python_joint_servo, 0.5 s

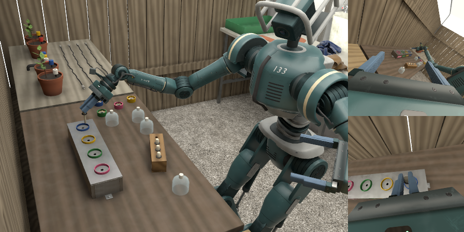R joints 48 24 -7 66 -146 62 -13, 719 -358 156, 79 12 -61, 14 -99 -1, 13. L joints -9 53 55 103 -51 82 -28, 368 434 359, 63 -78 -7, -72 -61 32, 110. Torso joints 398. Base. Camera 925 881 825, -39 -78 -50, -90 42 4
right.servo_j([0.841, 0.420, -0.115, 1.154, -2.540, 1.087, -0.223])
right.gripper.move(0.013)
left.servo_j([-0.157, 0.926, 0.959, 1.792, -0.891, 1.432, -0.485])
left.gripper.move(0.110)
torso.move(0.398)
base.move(0.000, 0.000, 0.000)

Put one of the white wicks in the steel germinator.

right.servo_j([0.880, 0.409, -0.126, 1.057, -2.552, 1.033, -0.239])
right.gripper.move(0.008)
